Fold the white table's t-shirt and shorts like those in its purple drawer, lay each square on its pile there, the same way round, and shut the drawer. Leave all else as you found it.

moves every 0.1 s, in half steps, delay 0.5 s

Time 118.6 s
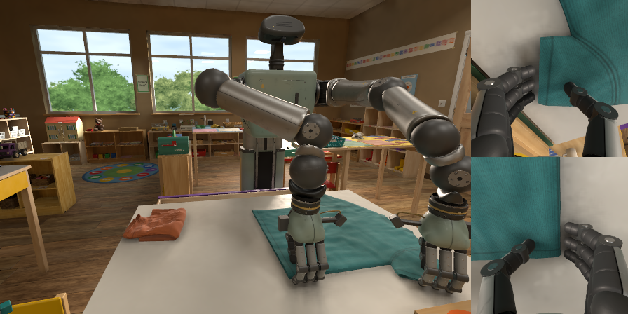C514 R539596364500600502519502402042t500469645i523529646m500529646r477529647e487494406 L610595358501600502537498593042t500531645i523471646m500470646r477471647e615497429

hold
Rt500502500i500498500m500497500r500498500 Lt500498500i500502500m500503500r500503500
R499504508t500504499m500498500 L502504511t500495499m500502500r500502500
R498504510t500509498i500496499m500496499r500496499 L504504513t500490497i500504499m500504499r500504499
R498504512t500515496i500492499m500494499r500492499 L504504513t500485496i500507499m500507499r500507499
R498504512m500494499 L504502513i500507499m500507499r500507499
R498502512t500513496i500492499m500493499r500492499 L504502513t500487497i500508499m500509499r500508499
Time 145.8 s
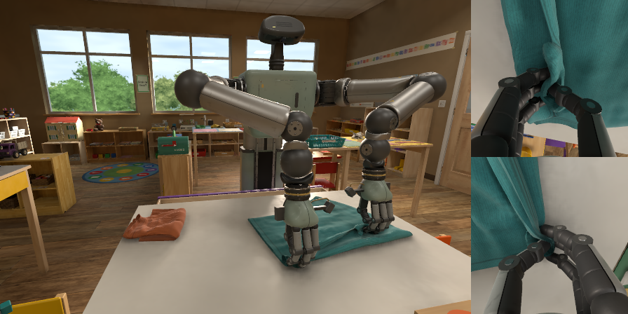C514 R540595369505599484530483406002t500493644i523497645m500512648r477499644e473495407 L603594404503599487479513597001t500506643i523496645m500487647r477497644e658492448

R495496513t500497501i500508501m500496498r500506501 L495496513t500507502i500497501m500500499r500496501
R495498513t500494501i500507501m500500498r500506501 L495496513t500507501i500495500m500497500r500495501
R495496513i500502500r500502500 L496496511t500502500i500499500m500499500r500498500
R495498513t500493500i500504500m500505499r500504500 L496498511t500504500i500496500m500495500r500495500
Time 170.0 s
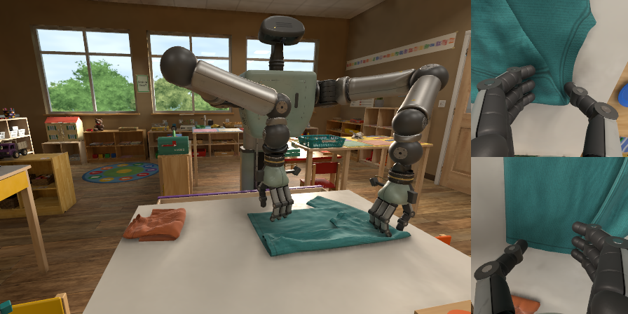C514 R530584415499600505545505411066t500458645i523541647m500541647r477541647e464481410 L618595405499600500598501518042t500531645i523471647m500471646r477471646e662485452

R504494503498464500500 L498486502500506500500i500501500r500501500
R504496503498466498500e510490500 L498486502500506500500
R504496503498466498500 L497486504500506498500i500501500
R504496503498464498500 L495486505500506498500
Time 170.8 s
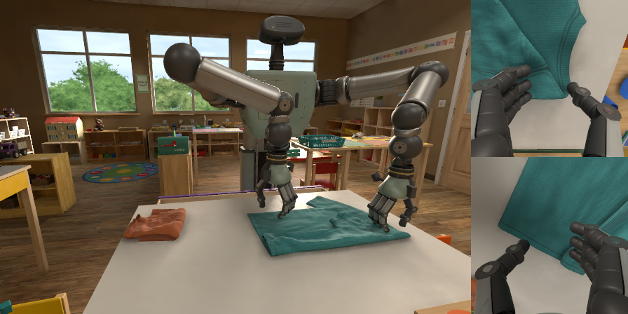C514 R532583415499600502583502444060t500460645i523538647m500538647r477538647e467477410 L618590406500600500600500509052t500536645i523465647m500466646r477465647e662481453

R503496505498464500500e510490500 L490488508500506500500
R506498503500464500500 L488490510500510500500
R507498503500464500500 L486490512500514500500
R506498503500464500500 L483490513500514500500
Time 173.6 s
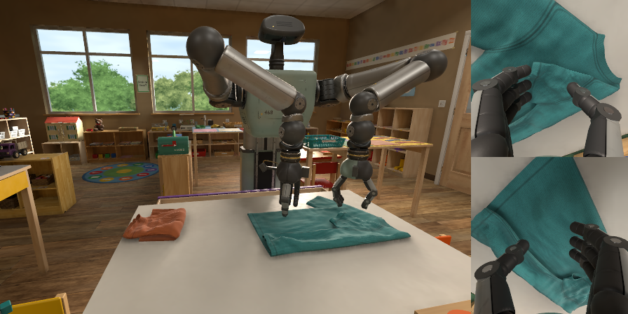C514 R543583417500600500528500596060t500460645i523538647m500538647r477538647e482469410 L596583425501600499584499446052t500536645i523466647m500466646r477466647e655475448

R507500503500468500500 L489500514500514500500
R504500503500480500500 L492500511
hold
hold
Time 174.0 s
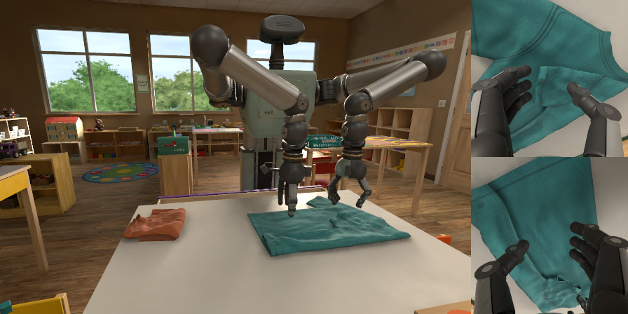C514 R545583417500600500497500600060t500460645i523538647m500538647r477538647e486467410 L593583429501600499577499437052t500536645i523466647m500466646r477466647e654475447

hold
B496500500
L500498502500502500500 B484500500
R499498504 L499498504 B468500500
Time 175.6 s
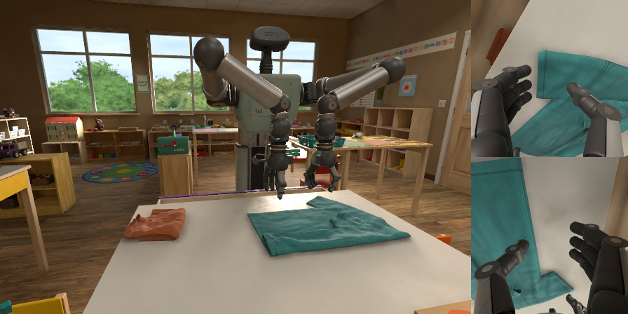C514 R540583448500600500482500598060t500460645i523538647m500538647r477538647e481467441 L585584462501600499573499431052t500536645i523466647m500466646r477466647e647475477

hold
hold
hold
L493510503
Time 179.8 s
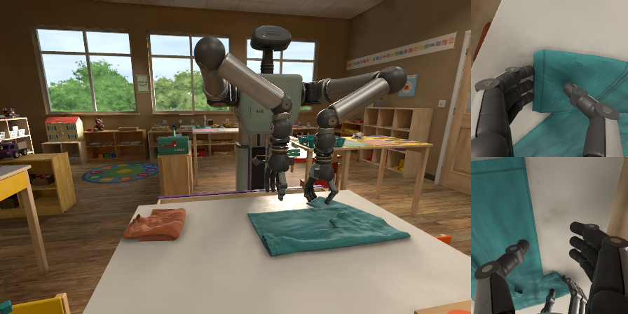C514 R540584448500600500482500598060t500460645i523538647m500538647r477538647e481467441 L584596460501600499572499430038t500526644i523471646m500471646r477471646e644484473

L505502497t500495500i500504500m500505500r500505500
L507502497500500500500t500495500i500504500m500505500r500505500
L507502497i500504500m500505500r500505500
L507502497t500496500i500504500m500504500r500505500
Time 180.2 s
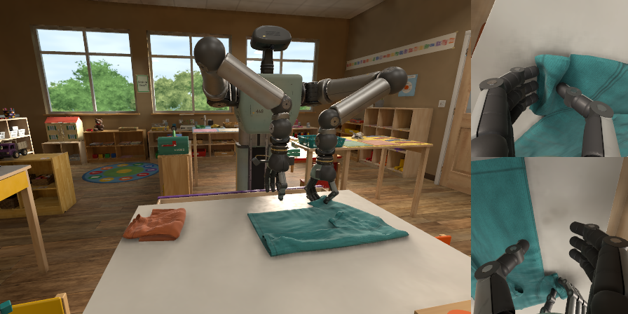C514 R540584448500600500482500598060t500460645i523538647m500538647r477538647e481467441 L585596459500600500572500430021t500517641i523479645m500478645r477478645e645484474

L505504497t500496499i500504499m500504499r500505499
L505502495t500496499i500504499m500504499
L507502495i500504500m500504500r500504500
L509502494t500497500i500503500
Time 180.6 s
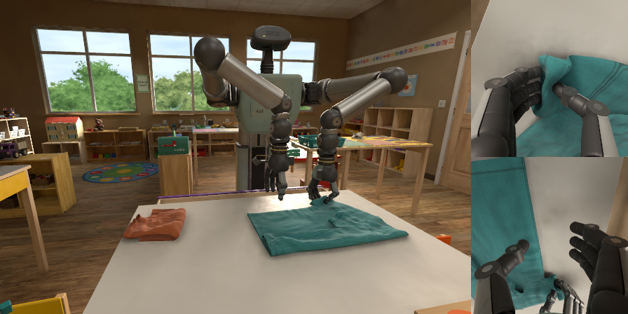C514 R540584448500600500482500598060t500460645i523538647m500538647r477538647e481467441 L586596458500600500571500430012t500512641i523483645m500483645r477483645e646484474

L507502495i500503500m500503500r500503500
Lt500497500m500503500r500503500
Li500503500m500504500r500503500
L502502500t500497499
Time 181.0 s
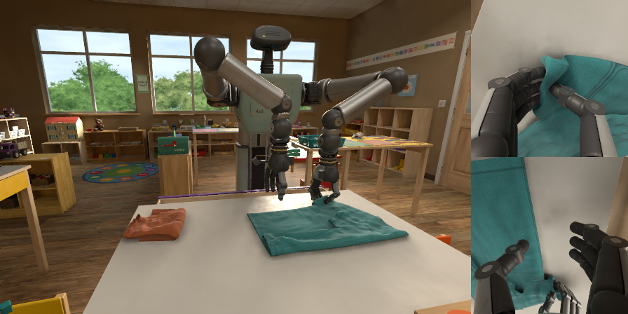C514 R540584448500600500482500598060t500460645i523538647m500538647r477538647e481467441 L587596457500600500571500430003t500508640i523487645m500487644r477487644e646484475

Lm500505500r500503500
Lt500496499i500502500m500506499
hold
Lt500496499i500502500r500502500
Lm500506499
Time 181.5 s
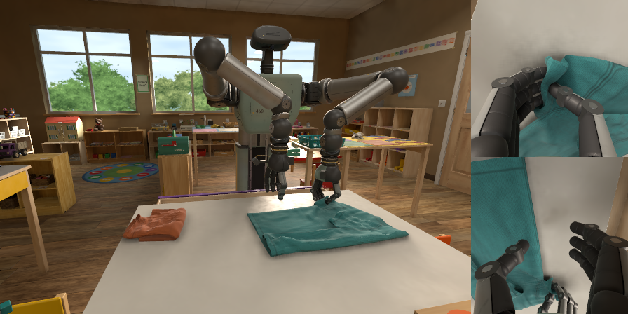C514 R540584448500600500482500598060t500460645i523538647m500538647r477538647e481467441 L588596456500600500572500430001t500506641i523492645m500487645r477491645e647484475

R502500502 L502502500500502500500t500495498i500502499r500503499
R506500503 L502496498500504500500m500507499
R507502503 L503490496500506498500i500502499
R509502506 L501486496500506498500
R507502505 L498484498498506500500t500495498m500507498
R507502505 L500484498498506500500
R507502505 L501484496500506500500i500501500r500502500
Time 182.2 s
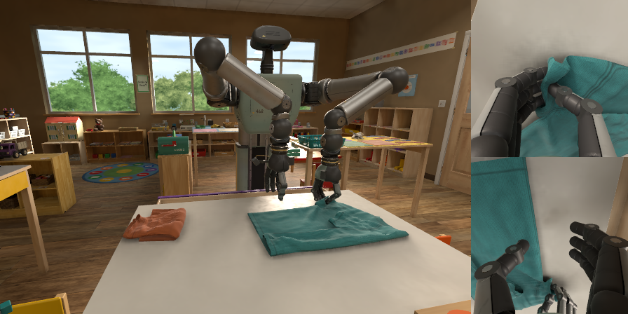C514 R541584448500600500482500598060t500460645i523538647m500538647r477538647e482467441 L588596456500600500570501429001t500506641i523493644m500487646r477493645e647484475

R509504506 L501482492500506500500m500508497
R507504505 L502480490500506500500t500494498i500501500
R507504505 L502480488500508500500
R507502505 L502478488500510500500i500501500
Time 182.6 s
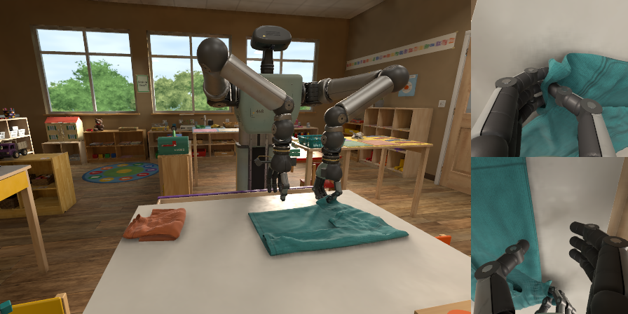C514 R543584449500600500482500598060t500460645i523538647m500538647r477538647e484468441 L589593455500600500567500426000t500506642i523494644m500488647r477494644e647481476

R507502505 L503476486500512500500r500502499
R507502503 L503476482500512500500t500494497i500502500m500509497
R507504503 L504478480500512500500
R507504503 L504478480500512500500
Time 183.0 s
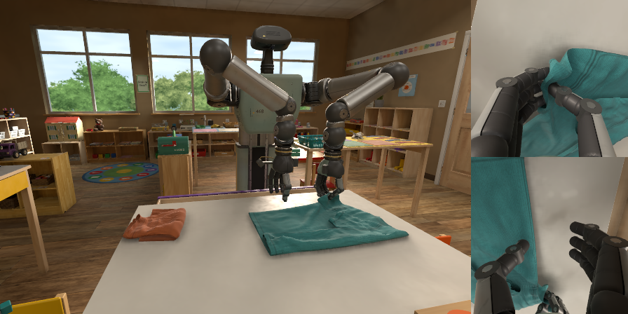C514 R545586450500600500482500598060t500460645i523538647m500538647r477538647e486469440 L589589452500600500562500422000t500505642i523495644m500487647r477495645e647479476

R507504503 L504480478500510500500
R505504505 L504480476500512500500t500493497
R503504505 L505482474500516500500
R504502503 L505484472500516500500e487484495
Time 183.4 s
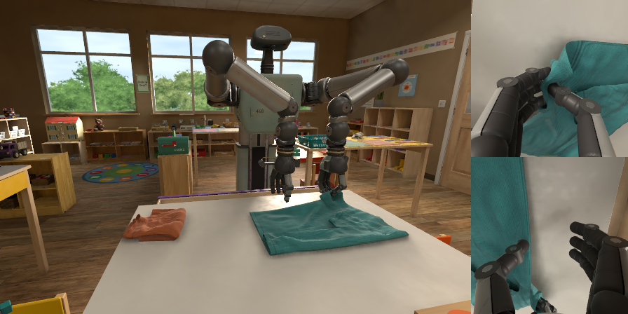C514 R547587450499600500482500598060t500460645i523538647m500538647r477538647e488470440 L590584448500600500555500416000t500505642i523496644m500487647r477495644e647476477

R504502503 L505486472500516500500m500510497
R504504503 L506486471498518500500
R504504503 L508486469498518500500r500502500
R504504503 L508488471500516500500i500501500
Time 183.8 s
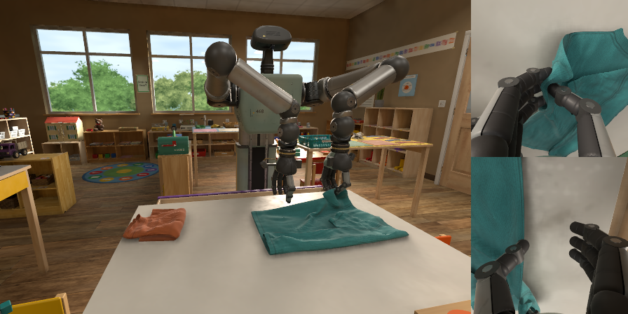C514 R548587451500600500482500598060t500460645i523538647m500538647r477538647e489471440 L591580443500600500547500412000t500505642i523496644m500487647r477495644e646473477

L506490471500516500500
R500502502 L502492476500514500500t500493497
R500500502
L500498500
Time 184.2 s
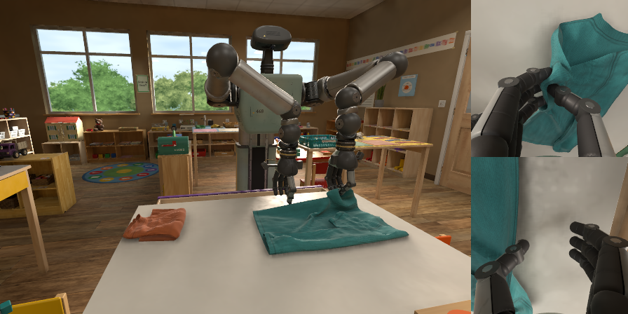C514 R549588451500600500482500598060t500460645i523538647m500538647r477538647e491472440 L593577436500600500535500406000t500505642i523496644m500487647r477496644e644470477

Li500501500
Lm500511496
Lr500502499
hold
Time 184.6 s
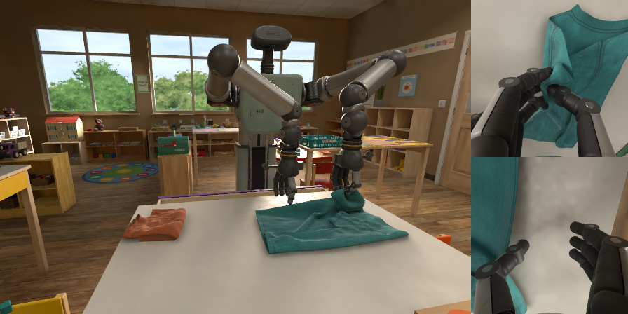C514 R549589451500600500482500598060t500460645i523538647m500538647r477538647e491472440 L594576431500600500526500404000t500505643i523497644m500487648r477496645e643469476

hold
Lt500493497
R496498501t500502500i500498500m500498500r500498500
R486492499500504500500t500505500i500495500m500495500r500495500
R476488496500506498500t500504500i500498500m500498500r500498500 Lt500492496
R473486493500508498500t500501500i500499500m500499500r500499500
R471486492500508500500t500501500i500499500m500499500r500499500
R472486489500508500500t500505499i500497499m500497499r500497499
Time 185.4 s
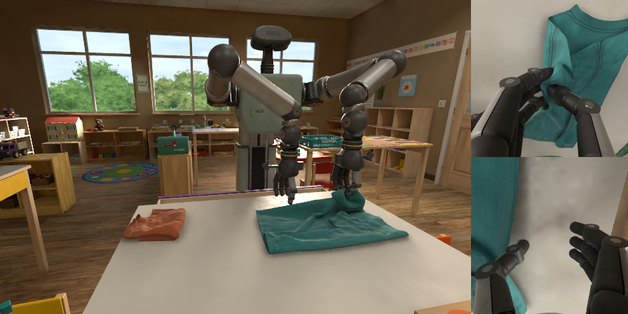C514 R549589451500600500482500598060t500460645i523538647m500538647r477538647e491472440 L594576431500600500527500404000t500505643i523498644m500487648r477497644e643469476

R470488486500510500500t500502500i500498500m500498500r500498500
R467492482500512500500t500504500i500495500m500495500r500495500e469492502
R466494477500512500500t500502500i500499500m500499500r500499500
R468494476500514500500t500507499i500497499m500496499r500496499
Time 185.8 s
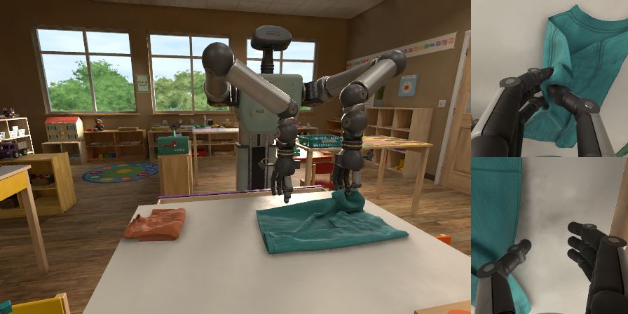C514 R545587450500600500487500599054t500463645i523535647m500535647r477535647e484470440 L594576431500600500527500404000t500504643i523498644m500487648r477497644e643469476

R468498476500514500500t500502500i500498500m500498500r500498500
R472502476500514500500t500503500m500498500
R475506479500512500500t500506499i500496500m500496500r500496500
R483508485500510500500t500501500i500498500m500498500r500498500
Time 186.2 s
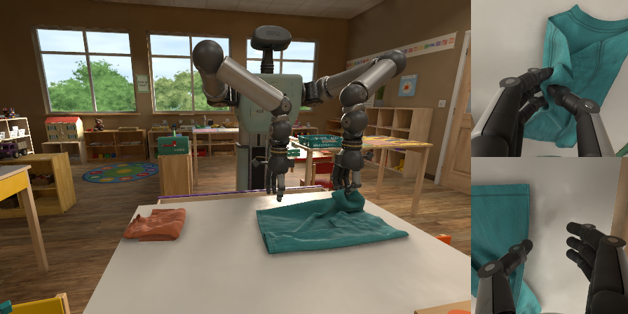C514 R538585446500600500495500600048t500466645i523532646m500532647r477532647e477469440 L594576431500600500527500404000t500504643i523498644m500487648r477497644e643469476

R488510488498506500500t500503500
R493514493498504500500t500498501
R496516497500504500500
R498516500500504502500
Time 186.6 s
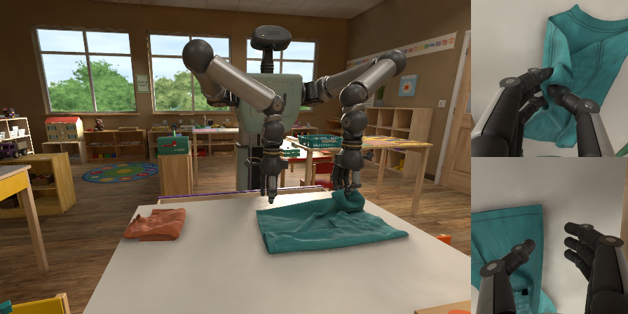C514 R531585439500600500506500600041t500471644i523529646m500529646r477529646e470469441 L594576431500600500527500404000t500504643i523498644m500487648r477497644e643469476

R500516502500504502500
R500516502
R500514502
R500512502
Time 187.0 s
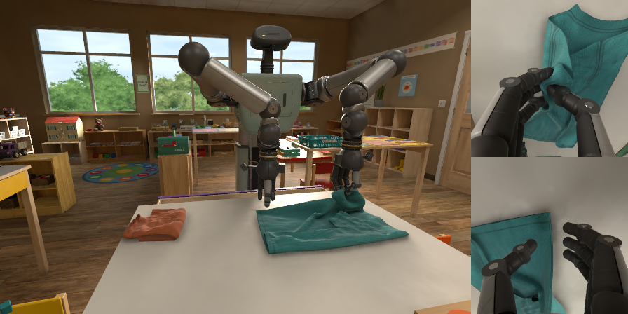C514 R529588437501600500510500599039t500471645i523528646m500528646r477528646e469472440 L594576431500600500527500404000t500504643i523498644m500487648r477497644e643469476

R500512502
R500510502
R500508502 L500498502
R500504502
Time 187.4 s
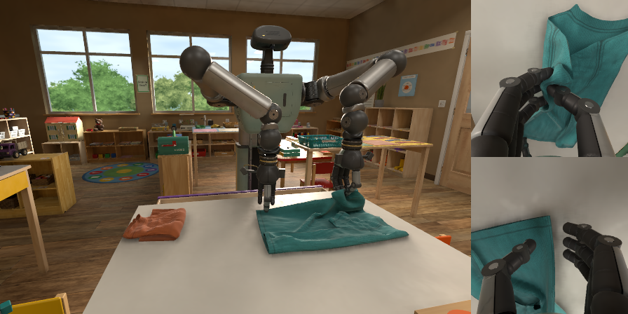C514 R529592437500600500512500599039t500471645i523528646m500528646r477528646e470474439 L594576431500600500527500404000t500504643i523498644m500487648r477497644e643469476

hold
hold
R498498498e502496500
R500498492e502496500
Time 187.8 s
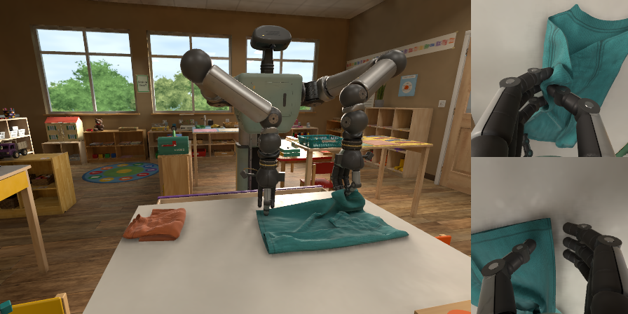C514 R529595437500600500512500599039t500471645i523528646m500528646r477528646e471476439 L594576431500600500527500404000t500504643i523498644m500487648r477497644e643469476

R498498491
R497500493
R499500496
R500500500
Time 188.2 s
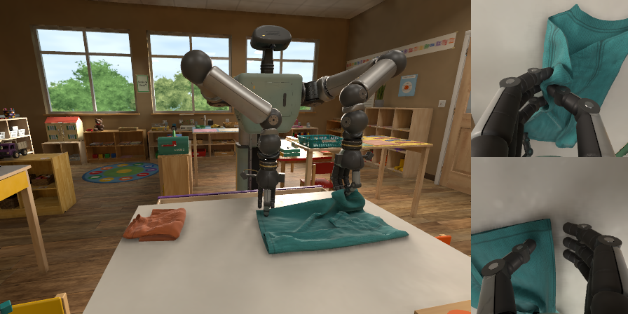C514 R529595437500600500512500599039t500471645i523528646m500528646r477528646e471476439 L594576431500600500527500404000t500504643i523498644m500487648r477497644e643469476

hold
hold
hold
hold
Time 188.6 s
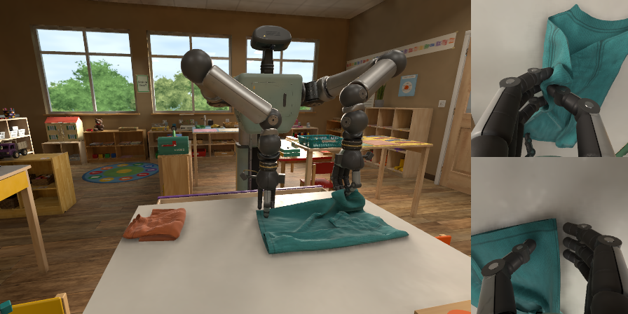C514 R529595435500600500512500599039t500471645i523528646m500528646r477528646e471476439 L594576431500600500527500404000t500504643i523498644m500487648r477497644e643469476

R500500502
R500502502
R500502502
R498502502
R498504502
R500504502
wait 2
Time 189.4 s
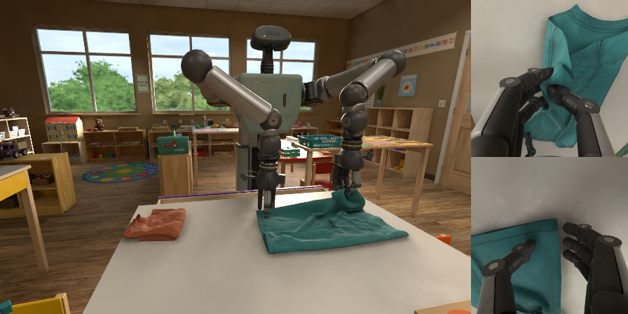C514 R529596435500600500512500599039t500471645i523528646m500528646r477528646e471477439 L594576431500600500527500404000t500504643i523498644m500487648r477497644e643469476

hold
Rt500499500
hold
hold
Ri500501500
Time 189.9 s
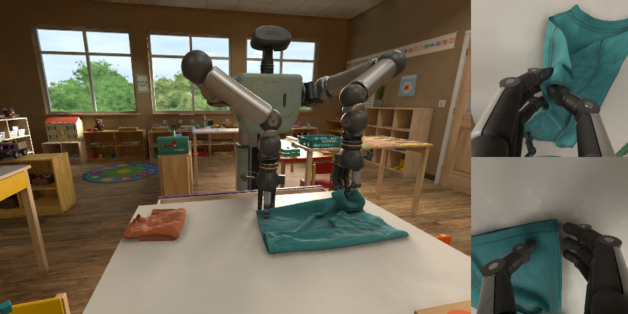C514 R529596435500600499512501599039t500471644i523528646m500528646r477528646e471477439 L594576431500600500527500404000t500504643i523498644m500487648r477497644e643469476

R498502500t500503500i500499500m500498500r500498500
R498502498t500507499i500497500m500496500r500497500
R499502496t500511497i500494499m500494499r500494499
R498502498t500509498
R498502498t500510498i500494499m500494499r500494499
R498502498t500508498i500495499m500495499r500494499
R498502498i500495499m500495499
R498500498t500506499i500495500m500496500r500495500
R499500496m500496500r500496500
